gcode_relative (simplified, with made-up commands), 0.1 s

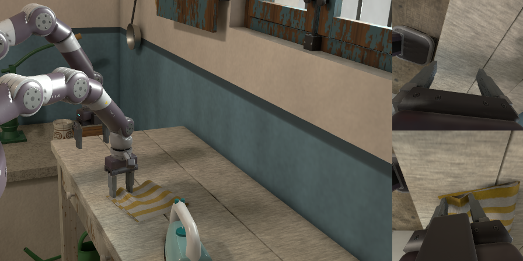R 511 78 17, 0 0 -100, 98 20 0, 51. L 476 287 116, 0 0 -100, 98 20 1, 94. Camera 26 -1421 795, 42 84 -34, 90 -43 5

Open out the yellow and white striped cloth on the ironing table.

T1 G91 G1 X-0.4 Y-0.5 Z0.4 A0.0 B0.0 C0.0 S40.9
T2 G91 G1 X-0.5 Y-0.1 Z0.2
